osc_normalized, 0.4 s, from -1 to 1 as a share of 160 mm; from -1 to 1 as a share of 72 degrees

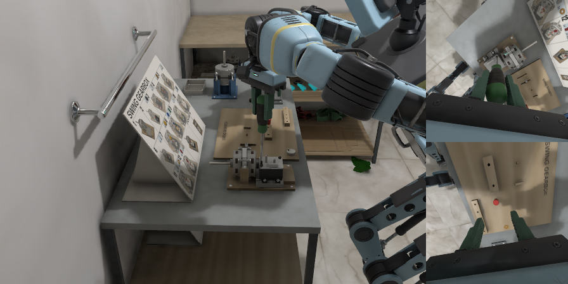R 448 -269 126, 1 0 -100, 100 -6 1, 53. L 503 78 228, 0 1 -100, 63 -78 -1, 31. Base. Camera 596 1053 721, 3 -86 -51, -100 -2 -3

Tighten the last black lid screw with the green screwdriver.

[0.000, 0.000, 0.000, 0.000, 0.000, 0.000, 0.05, -0.005, -0.007, -0.001, -0.004, 0.007, -0.687, 1.00, 0.000, 0.000, 0.000]
